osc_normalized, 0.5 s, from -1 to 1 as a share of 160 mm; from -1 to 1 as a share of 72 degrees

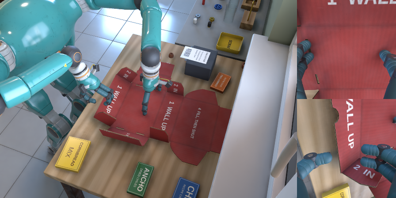R 458 -104 57, 34 9 -93, 91 23 36, 44, tips 0 -32 129, 12 30 130, -12 30 130. L 593 40 17, 1 0 -100, 20 -98 0, 119, tips 0 68 145, 12 -68 146, -12 -67 145. Base. Camera 1011 -631 1000, -34 53 -78, 84 54 0

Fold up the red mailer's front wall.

[0.054, 0.013, -0.234, 0.000, 0.000, 0.000, 0.29, 0.000, 0.000, 0.000, 0.000, 0.000, 0.000, 0.000, 0.000, 0.000, 0.000, 0.000, 0.000, 0.000, 0.000, 0.000, -0.64, 0.000, 0.000, 0.000, 0.000, 0.000, 0.000, 0.000, 0.000, 0.000, 0.000, 0.000, 0.000]
